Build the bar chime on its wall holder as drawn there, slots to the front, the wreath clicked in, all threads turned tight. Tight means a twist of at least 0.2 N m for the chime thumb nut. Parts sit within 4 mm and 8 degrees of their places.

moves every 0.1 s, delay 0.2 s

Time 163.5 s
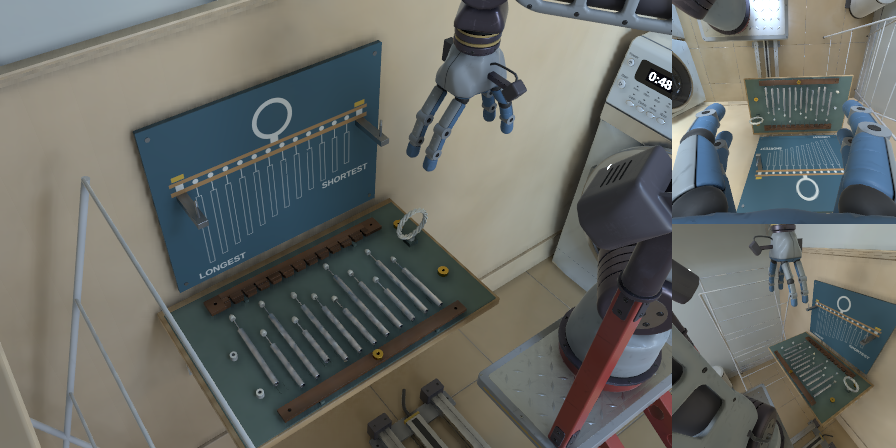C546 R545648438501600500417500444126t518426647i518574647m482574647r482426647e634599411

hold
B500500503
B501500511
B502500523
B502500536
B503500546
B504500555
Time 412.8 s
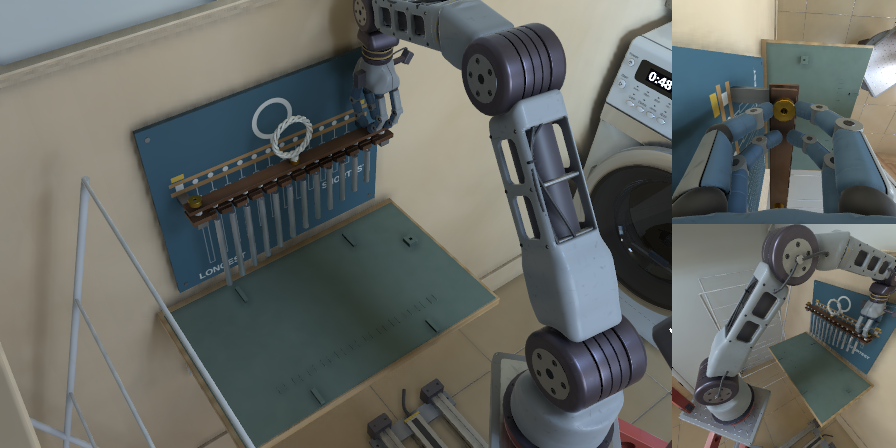C546 R519705525500600500563500422020t518482647i518519647m482510645r482490645e559622442

R501500499500490500500i500501500m500502500r500498500
R502501498500482500500t500499500m500502500
R505500497500466500500t500499500i500501500m500502500r500498500
R507500497500451500500t500497500i500503500m500504500r500496500
R508500498500445500500t500495499i500504499m500504500r500496500
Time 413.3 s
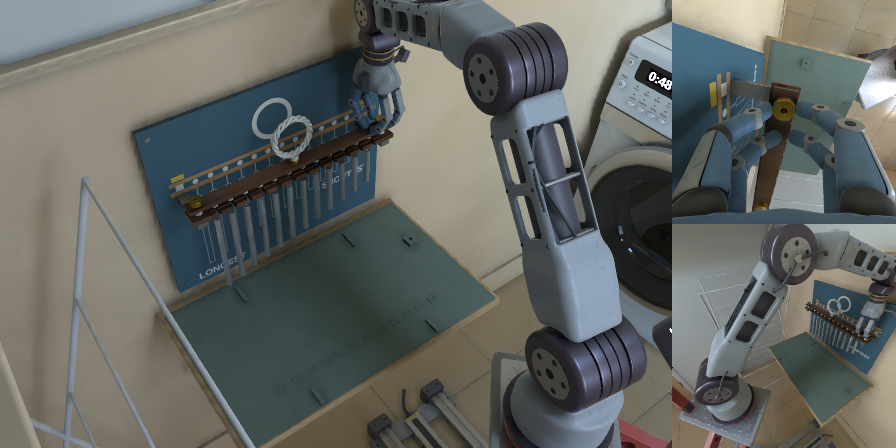C546 R520705524500600500583500444024t518480647i518521647m482512645r482488645e560621441

R509500498500443500500t500497500i500503500m500504501r500495501
R509500500500443499500t500499500i500501500m500505501r500494501
R508500502500443499500t500501500i500498500m500505501r500494501
R507501504500442500500i500498500m500504501
R507500506500442500500m500503501r500497501
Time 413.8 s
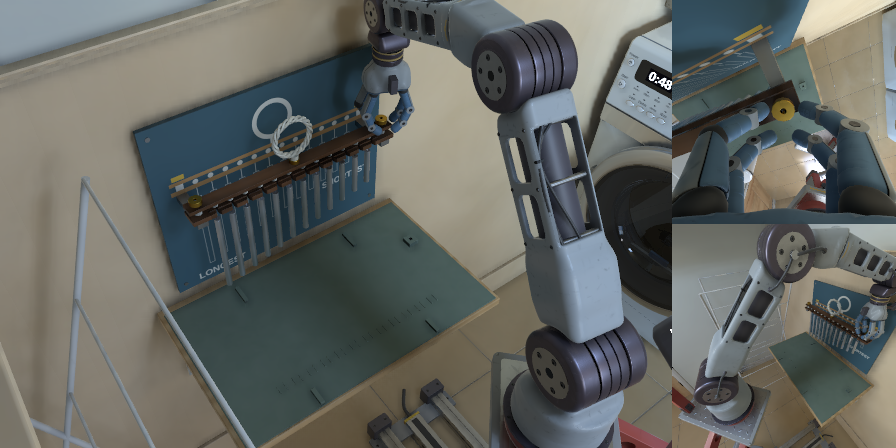C546 R524705523500600500591500543031t518477647i518523647m482519645r482481646e562619440

R505500507500443500500
R504500508500443500500t501501500
R502499509500443500500
R500500509500443499500
R498500508501443499500m500501500
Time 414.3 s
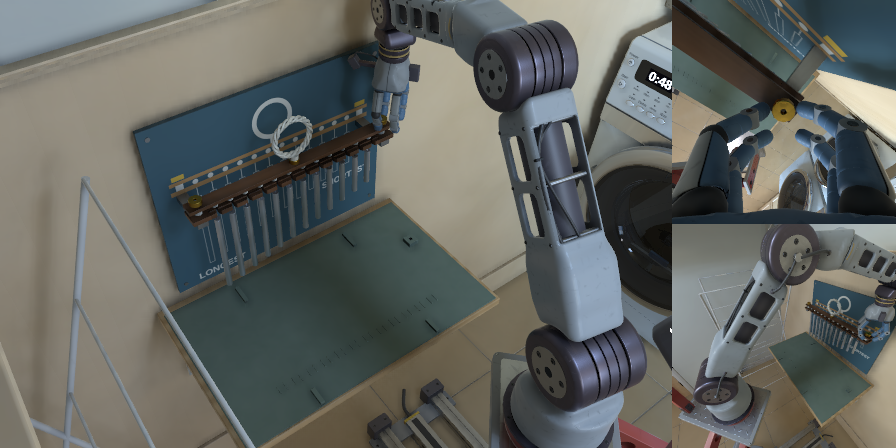C546 R527705527500600500508500600028t519478647i518522647m482521646r482478646e563621442

R497500508500442500500
R495500507500442500500
R493501506500443500500
R492500504500443500500
R492500503500443499500
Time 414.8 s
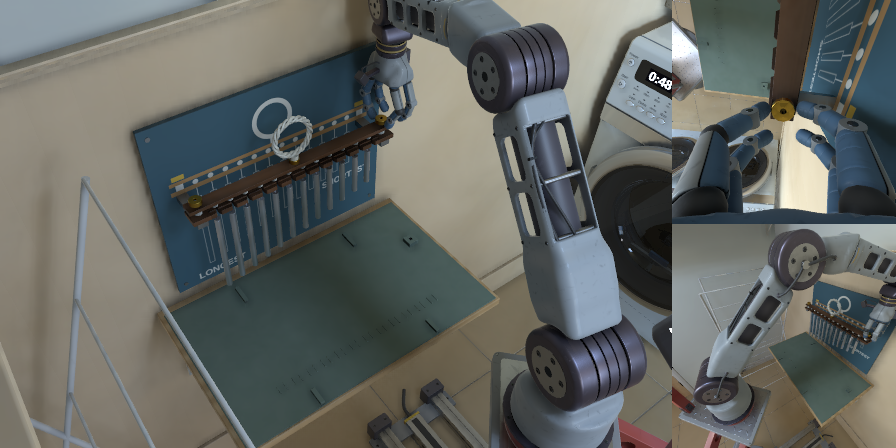C546 R524705531500600500412500548028t519478647i518522647m482522646r482478646e561624446

R492500501500443499500
R491500499500443500500
R492500498500443500500
R492500496501443500500
R493500495500443500500
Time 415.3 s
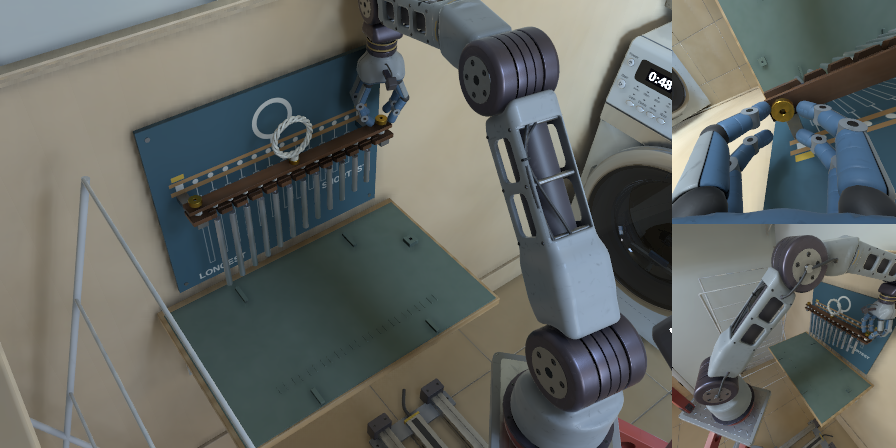C546 R520705531500600500410500457028t519478647i518522647m482522646r482478646e559626447

R495500493500442499500
R497500492500442499500
R498500491500445500500
R499500493500455500500
R500500495500467500500
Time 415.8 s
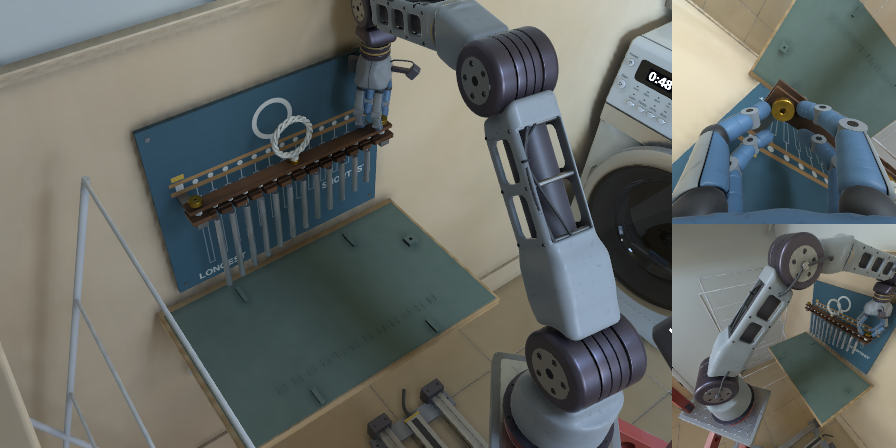C546 R518705528500600500491500400028t519478647i518522647m482522646r482478646e558624444

R501499498500482500500
hold
R500500500500499500500
hold
hold
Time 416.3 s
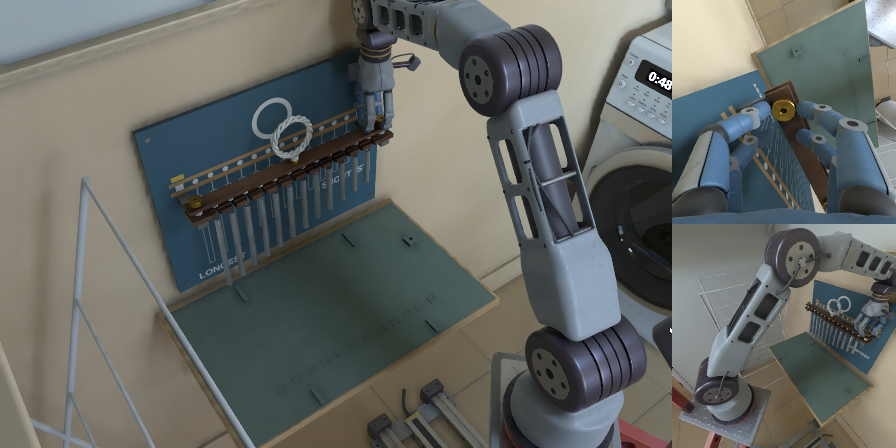C546 R518705527500600500523500403028t519478647i518522647m482522646r482478646e558623443

R500501500500502500500t500502500i500498500m500499500r500501500
R500500501500505500500t500506500i500495500m500495500r500505500
R500500502500511500500
R500500503500519500500t500501500i500499500m500495500r500504500
R500500505500534500500t500508497i500489496m500492497r500508497
R501500507500548500500t500519491i500473488m500477489r500524489
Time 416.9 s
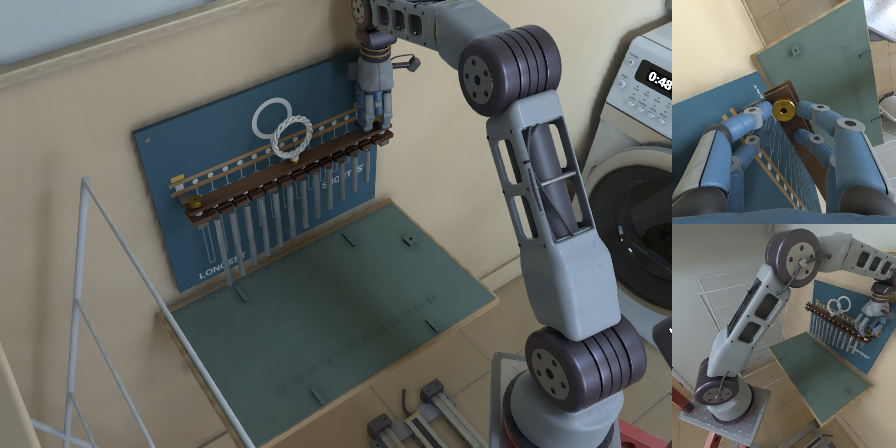C546 R518705527500600500511500401023t519481647i518520647m482518646r482482646e558624444

R503500508500556501500t500526487i500466482m500470483r500531483
R505499507500557501500t500522490i500471486m500481490r500519490
R506499506500557500500t500520491i500474488m500487494r500512494
R507500505500557500500t500517493i500477490m500491496r500509496
R508499503500558500500t500515495i500480492m500493498r500507498
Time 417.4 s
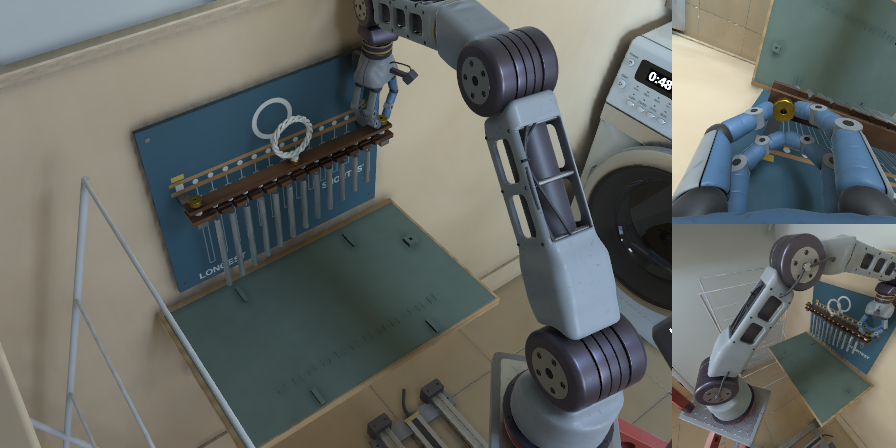C546 R519705531500600500429500430018t519483646i518517646m482506641r482495641e559626446

R508499501500558501500t500514495i500482493m500495498r500505498
R508500499500557501500t500513496i500483494m500496499r500504499
R508500498500557500500t500511496i500487496m500499500r500501500
R507500496499557500500t500509497i500489497m500502501r500498501
R507500495500557501500t500507497i500492497m500504501r500496501
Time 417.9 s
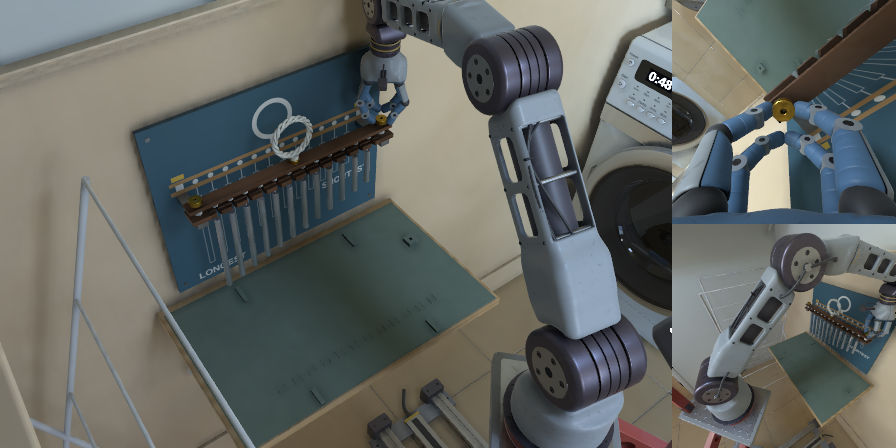C546 R524705532500600500404500527019t518483647i518517646m482507643r482494643e561625446

R505500493500558501500t500506498i500494498m500505502r500495502
R504500492500558500500t500505499i500495499m500505502r500494502
R502500492500557500500i500494498r500496501
R500500492500557501500t501505498r500499500
R499500491500557501500i499494498r500499500
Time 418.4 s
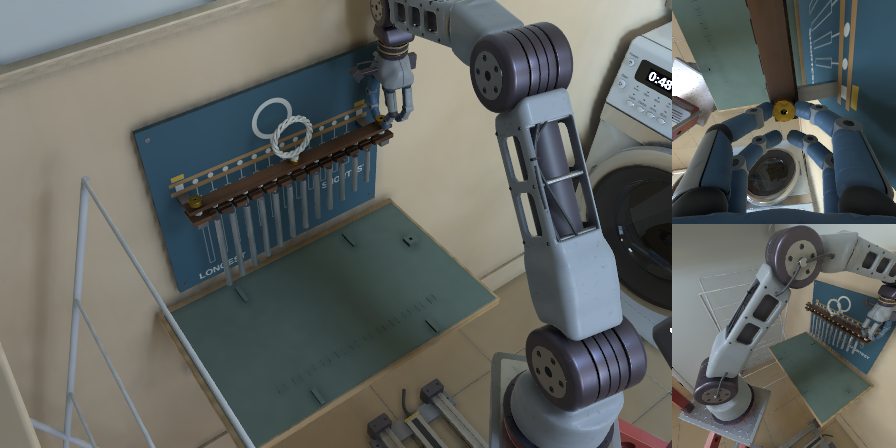C546 R527705528500600500475500597020t518482647i518519647m482512645r482488645e562622443

R497500492500557500500t501504498i499495498m500502500r500499500
R495500493500558500500t500506498i499493498m500499500r500501500
R494500494500558501500t500508497i499489496m500496498r500504498
R493499495500557501500t500511496i499485495m500491497r500508497
R492500497500557500500i499485495m500493497
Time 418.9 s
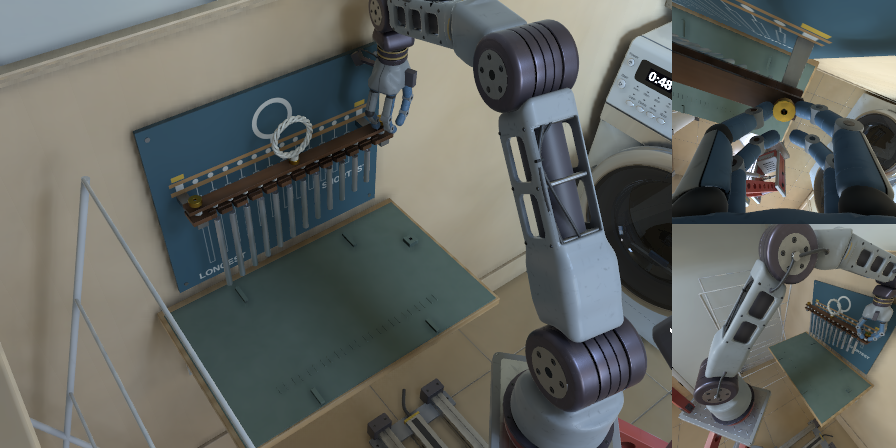C546 R526705524500600500572500570020t518483647i518519647m482513645r482487645e562619440

R491500498500558500500t500510497i499486496m500496499r500504499
R491499500500558501500t500509497i499488496m500501500r500500501
R492499502500557501500t500507498i499490497m500502501r500498501
R493500503500555500500t500506498i499492497m500504501r500496501
R494500504500546500500t500505498i499494498m500505502r500495501
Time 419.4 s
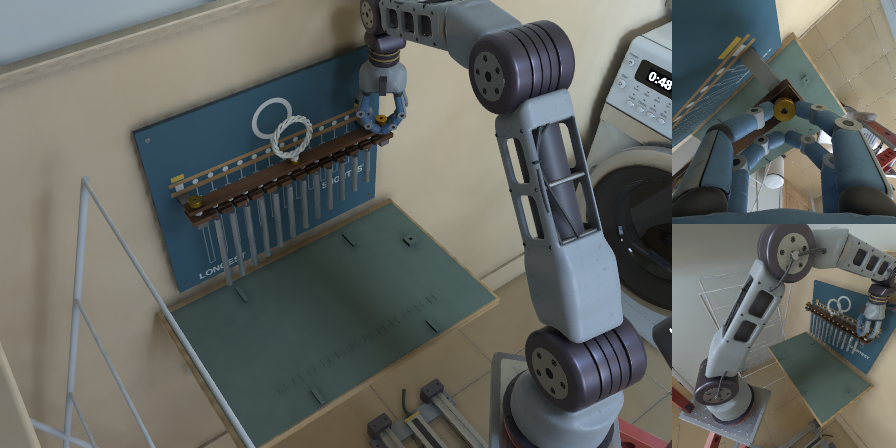C546 R521705523500600500596500473019t518483647i518518647m482508643r482493643e560620440

R496500503500534500500t500504499i499495499m500505502r500495502
R498500502500518500500i499496499m500504502r500496502
R499500500500506500500i499495498
R500500500i499495498r500499500
Ri498496499m500501500r500499500
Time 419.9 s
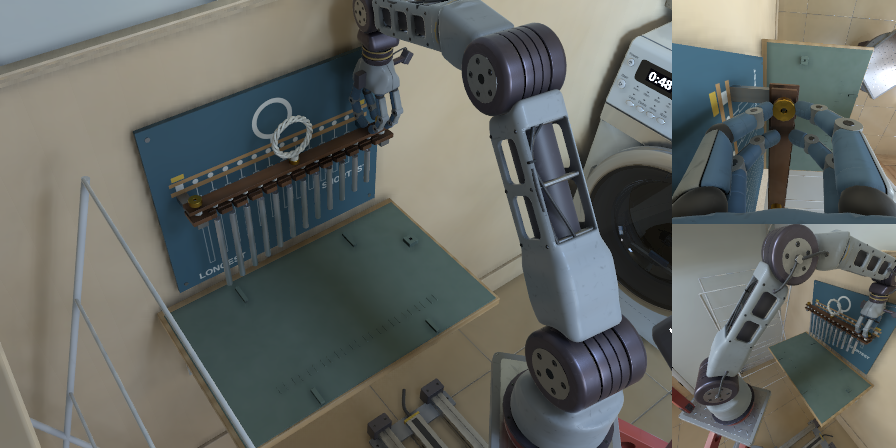C546 R519705525500600500563500422020t518482647i518519647m482514646r482487646e559622442

Rt500503499i499497499m500501500
R500500499500498500500t500501500i500499500
R501501499500495500500t500499500i500500499
R501501498500490500500i500501500
R502500498500482500500t500499500m500501500r500499500
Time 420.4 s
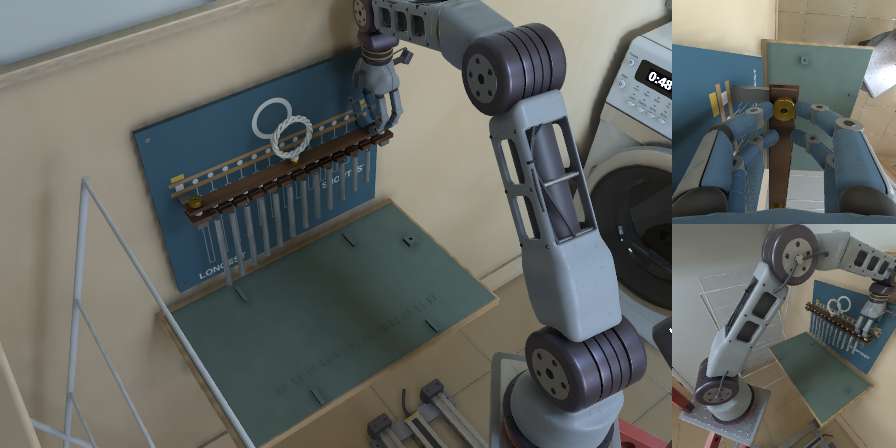C546 R519705525500600500565500424022t518482648i518519647m482515646r482486646e559622441

R504500497500466500500t500499500i500502500r500498500
R507500497500451500500t500497499i500503500m500503500r500496500
R509500498500445500500t500495499i500504500m500505500r500494500
R509500499500443500500t500497500m500505501r500495501
R508500501500443499500t500499500i500501500r500496501
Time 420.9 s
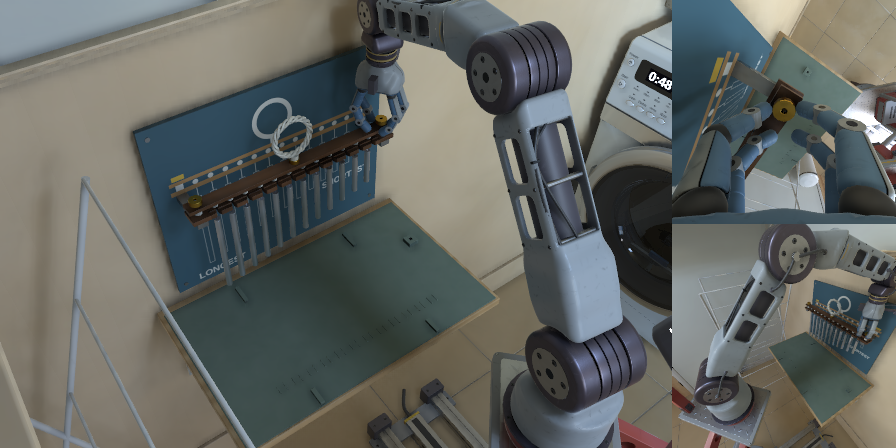C546 R522705523500600500598500481029t518478647i518523647m482518646r482482646e561620440

R508500502500443499500t500501500i500499500
R508500504500443500500i500498500m500501500
R507500505500442500500m500501500
R505500507500442500500
R504500508500443499500t500501500
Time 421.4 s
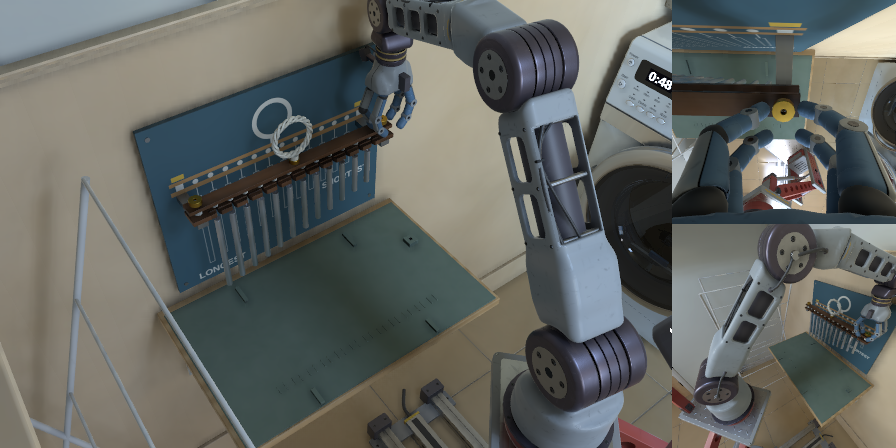C546 R526705525500600500565500576029t518477647i518523647m482521647r482478647e563620440

R502500509500443499500
R500500509500443500500
R498500509500443500500
R497500507500443500500
R494500506500442500500
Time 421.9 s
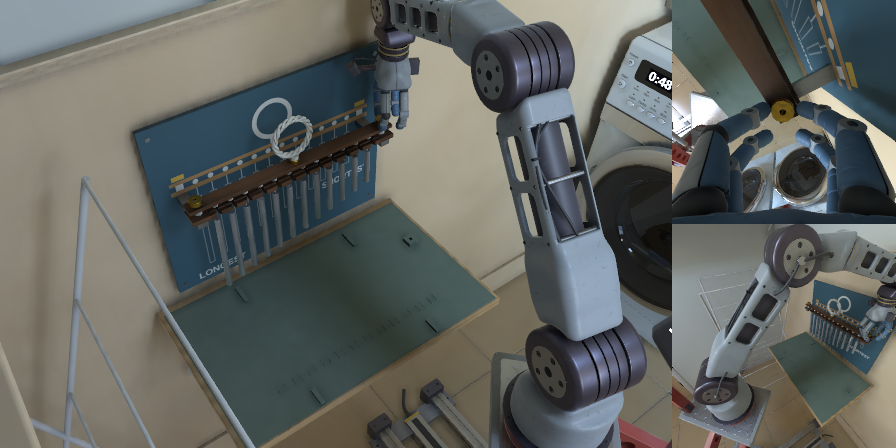C546 R527705529500600500467500594028t518478647i518522647m482522647r482478647e562622444

R494500506500442500500
R492500505501443499500
R492500503501443499500
R491500501500443500500
R492500500500443500500
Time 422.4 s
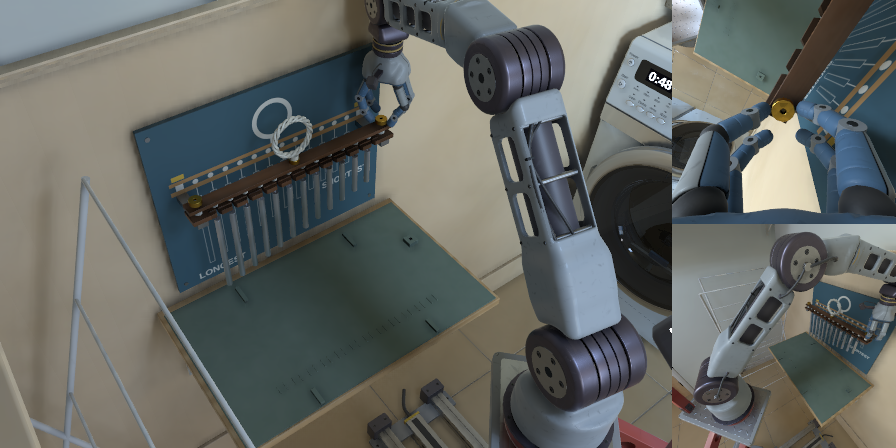C546 R523705532500600500402500518028t518478647i518522647m482522647r482478647e560625446

R492500497500443499500
R492500496500443499500
R493501494500443500500
R495500493500443500500
R497499492500442499500
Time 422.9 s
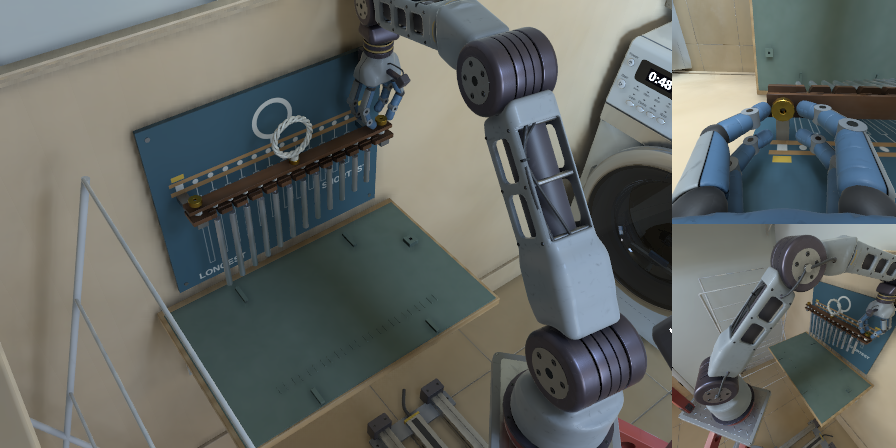C546 R519705530500600500435500424028t518478647i518522647m482522647r482478647e558625446

R498500492500444499500
R499500493500455500500
R500500495500467500500
R500500498500482500500
hold
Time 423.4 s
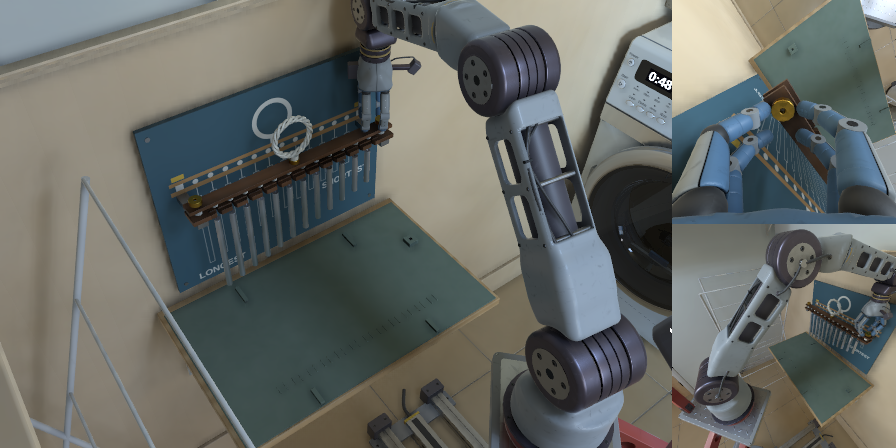C546 R518705527500600500517500401028t518478647i518522647m482522647r482478647e558623443

hold
R500500500500502500500t500503500i500498500m500498500r500502500
R500500500500505500500t500506500i500494500m500495500r500505500
R500500501500510500500m500495500r500505500
R500500503500518500500t500508497i500489496m500489496r500511496
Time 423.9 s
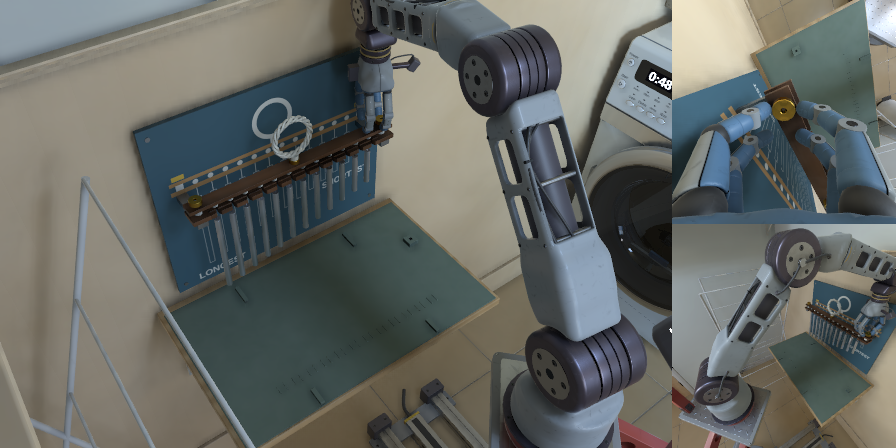C546 R518705527500600500519500402024t518480647i518520647m482520647r482480647e558623443

R501500506500534500500t500515493i500480491m500481491r500519491
R501500508500549500500t500516492i500479490m500481491r500519491
R503500508500556501500t500516493i500479491m500488495r500512495
R505499507500557501500t501515495i500480492m500493498r500507498
R506499506500557500500t501513496i500483494m500495499r500505499
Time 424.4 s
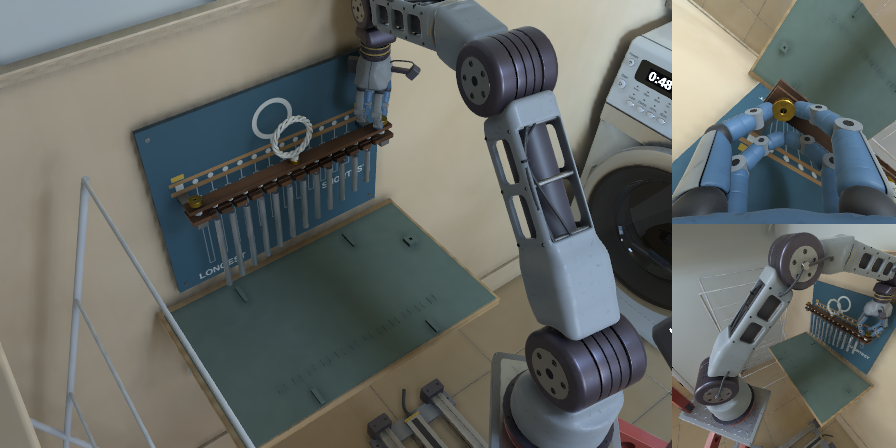C546 R518706530500600500453500412019t518483646i518517646m482506641r482494641e558625445

R507500505500557500500t501514495i500482493m500494498r500506498
R508500503500558500500t500513495i500483493m500495498r500505498
R508499501500558501500t500508497i500489496m500501500r500499500
R508500499500557501500t500507497i500491497m500502501r500497501
R508500498500557500500t500506498i500492498m500504502r500496502
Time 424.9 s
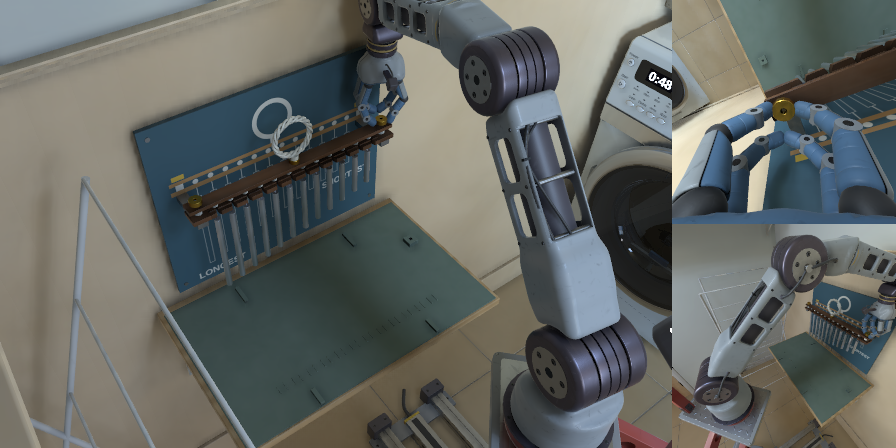C546 R522705532500600500400500496019t518482647i518518646m482506643r482494643e560625447

R508500496499557500500i500493498
R507500494500557501500t500508497i500491497m500501500r500499500
R505500493500558501500t501507498
R504499492500558500500i500491497
R502500492500557500500i500490497r500501500
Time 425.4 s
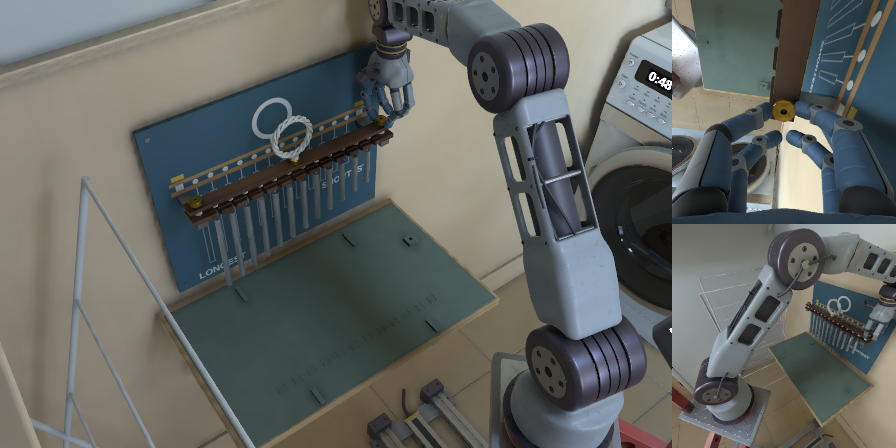C546 R526705530500600500447500585020t518482647i518518647m482509644r482490644e562623444

R500500491500557501500t500508498m500499500
R498500491500557501500t500508497
R497500492500557500500t500507498m500500501
R495500493500558500500t500505498i500492497m500502501r500498501
R494499494500558501500t500504499i500494498m500504501r500496501
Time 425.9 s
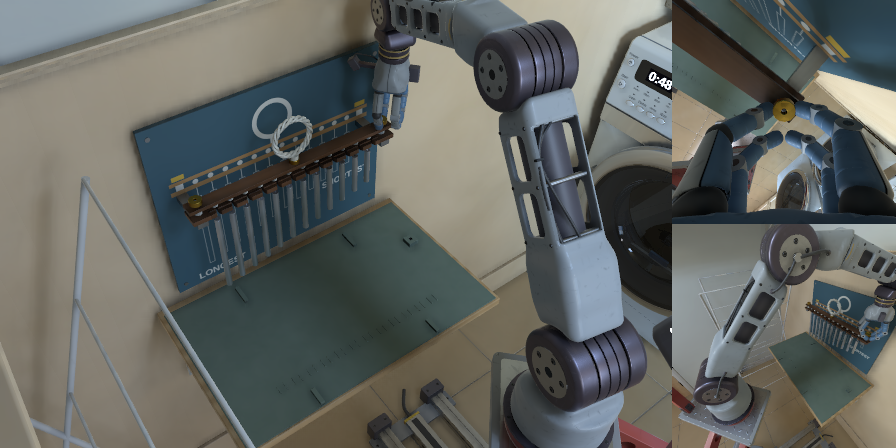C546 R526705525500600500546500589020t518483647i518518647m482509644r482491644e563620441

R493499495500557501500t500503499i500495498m500504501r500495501
R492500496500557500500m500504501r500496501
R492500498500557500500
R492500500500557501500t501505498i500492498m500499500r500502500
R492500502500558501500t501507498i500490497m500496499r500504499
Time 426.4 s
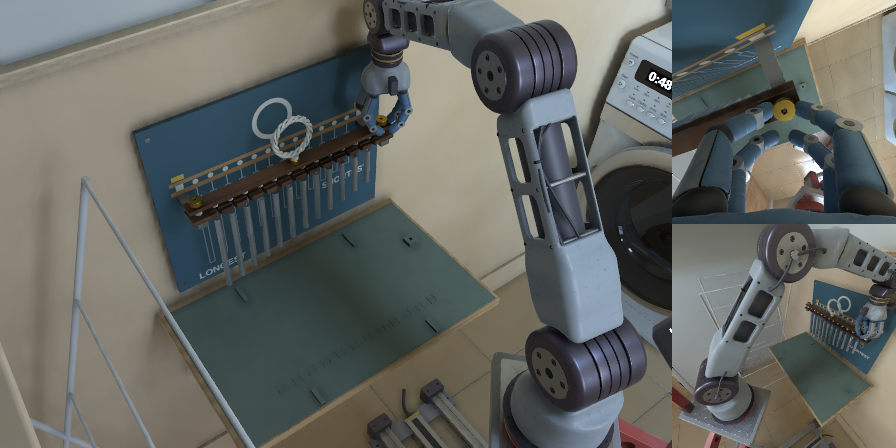C546 R523705523500600500600500504021t518482647i518519647m482513645r482486645e561620440

R492499504500556500500t501506498i500492497m500497499r500503499
R494499504500546500500i500492497m500498499r500502499
R496500503500533500500t500506498
R498500502500518500500t500505498i500494498m500502500r500498500
Rm500502501r500498501
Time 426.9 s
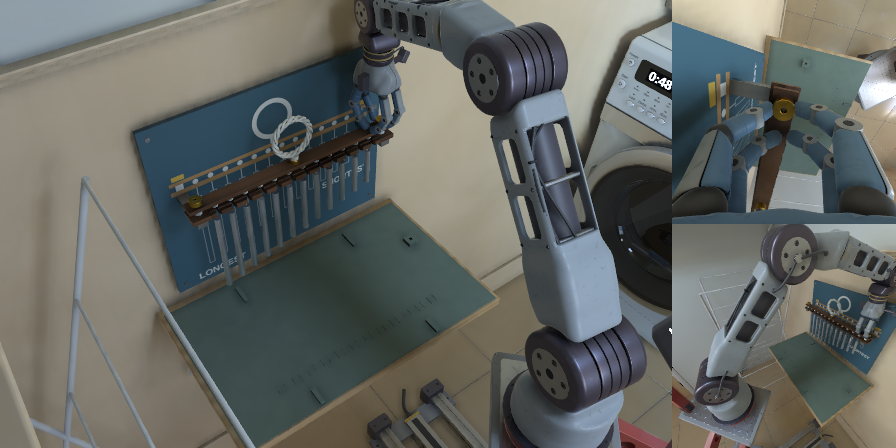C546 R519705524500600500567500426020t519482647i518518647m482510644r482490644e559621441

R500499500500501500500t500504498
hold
Rt500503499i500495499
R501500500500498500500t500501500i500498500
R501500499500495500500t500500501i500501500
R501500499500490500500t500499500m500501500r500499500
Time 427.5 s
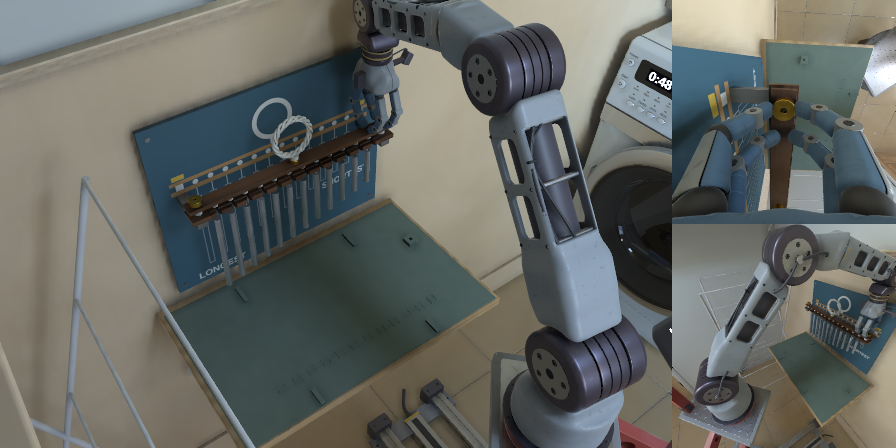C546 R519705525500600500563500423021t518482647i518519647m482512645r482488645e559622442

R502500498500482500500i500501500
R505500497500466500500t500499500i500501500m500502500r500498500
R507500496500451500500t500497500i500503500m500503500r500497500
R508500497500444500500t500496500i500504500m500504500r500496500
R508500499500443500500t500497499i500502500
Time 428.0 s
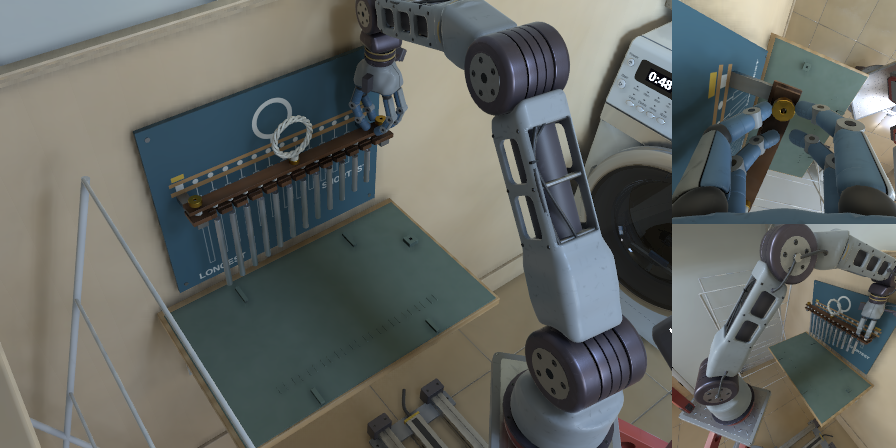C546 R521705523500600500596500472027t518478648i518521647m482515645r482485645e560620440

R509500501500443500500t500499499m500504500r500496500
R508500502500443499500t500501500i500499500m500504501r500496501
R507500504501443499500t500501500m500504501r500496501
R506500506500443500500t500501500m500503501r500497501
R506500507500442500500
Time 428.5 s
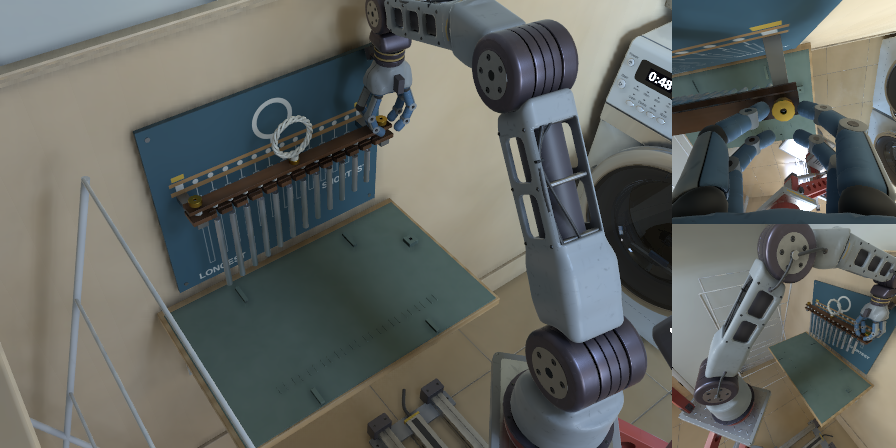C546 R525705524500600500580500561029t519477647i518523647m482520646r482480646e562619440

R504500508500442500500
R502500508500443500500
R500501509500443499500
R498500509500443499500
R496500508500443500500
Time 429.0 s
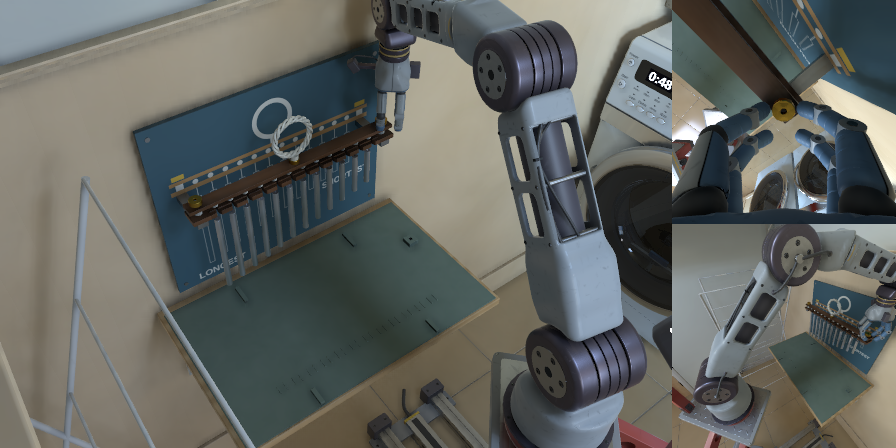C546 R527705528500600500487500599029t519477647i518522647m482521646r482479646e563622443

R495500507500443500500
R494500506500443500500
R492500504500442500500
R492500502501442500500
R491500501501443499500
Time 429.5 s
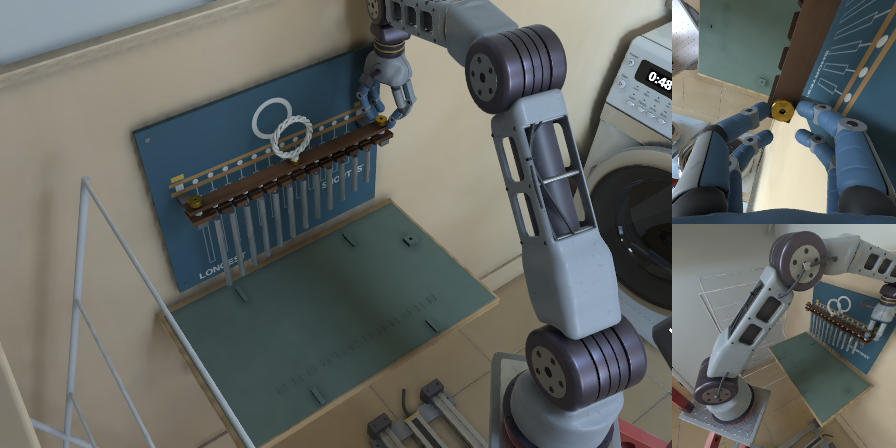C546 R524705532500600500408500538029t519477647i518522647m482521646r482479646e561625446

R492500500500443499500
R492501498500443499500
R493500496500443500500
R493500494500443500500
R495500493500443500500
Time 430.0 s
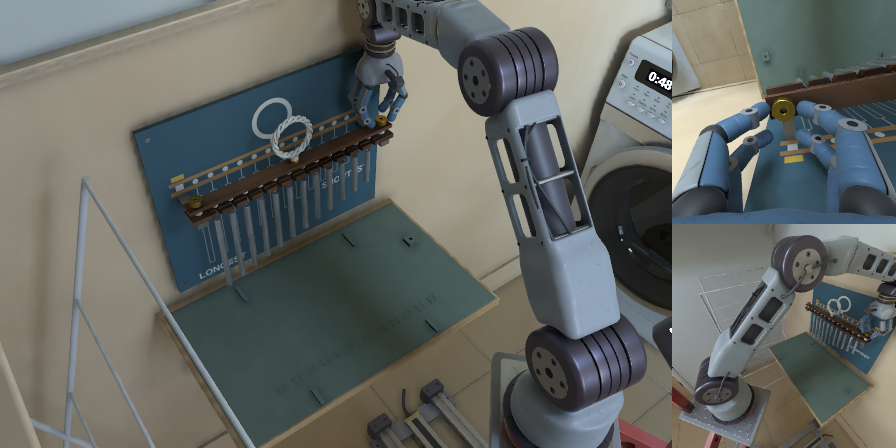C546 R520705531500600500421500439029t519477647i518522647m482521646r482479646e559626446

R496500492500443499500
R498500492500444499500
R499500493500454500500
R501500495500467500500
R500500497500482500500
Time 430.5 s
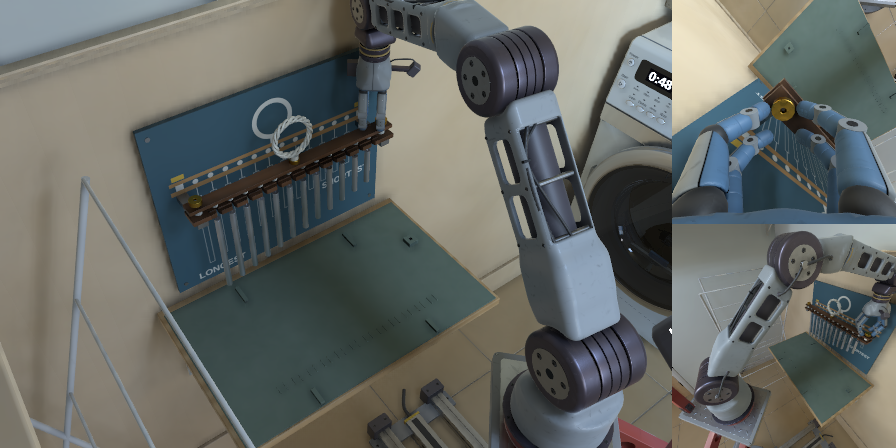C546 R518705527500600500506500400029t519477647i518522647m482521646r482479646e558624444

R500500499
hold
hold
R500500500500502500500t500504500i500496500m500497501r500502501
R500500501500505500500t500505500i500494500m500496501r500504501
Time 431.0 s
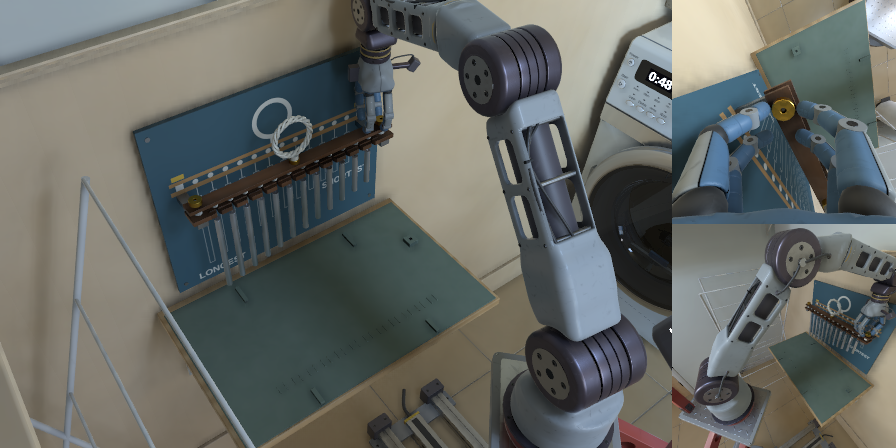C546 R518705526500600500522500402029t519478647i518522647m482521646r482479646e558623443

R500500502500511500500t500505500m500495500r500505500
R500500503500519500500t500500499i500499500m500494500r500506500
R500500505500535500500t500508497i500489496m500489496r500510496
R501500508500550500500t500522490i500469484m500472485r500528485
R503500509500557501500t500531484i500459474m500463475r500537476
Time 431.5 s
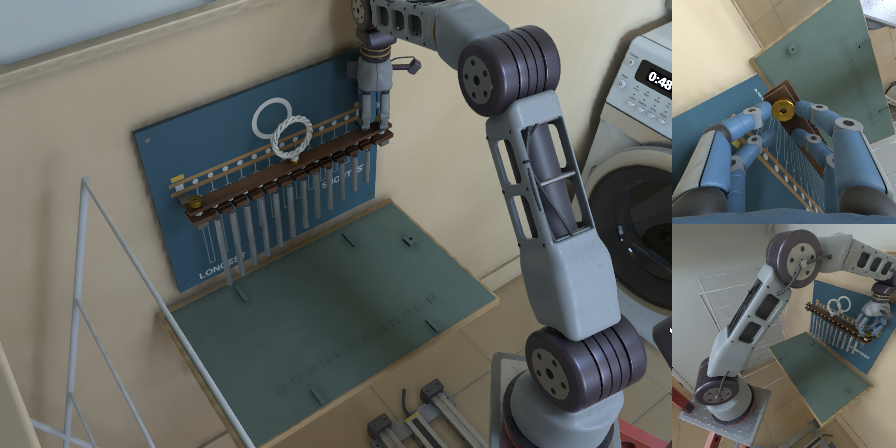C546 R518705528500600500491500400021t518481646i518518647m482513646r482486646e558624444

R505500508500559501500t500530484i500459474m500471480r500529480
R506500506500560500500t500531483i500457472m500470479r500530480
R507499505500560500500t500533481i500454468m500468476r500532477
R508499503500559500500t500532481i500455469m500468477
R509499501500559500500i500456470m500469477r500531478
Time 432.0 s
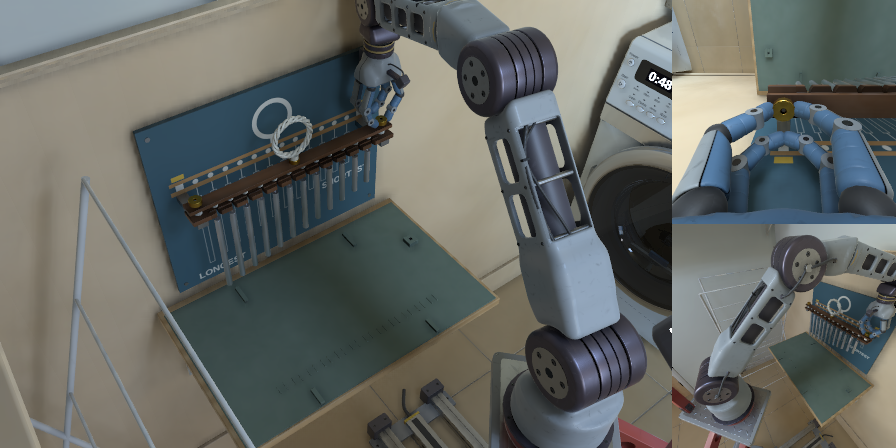C546 R521706532500600500405500470017t518483646i518516646m482505641r482495641e559626447

R509499499500559501500t500531482i500456471m500469478r500530479
R508499497500560501500
R507499495500560500500
R506499494500559500500
R505499493500559501500
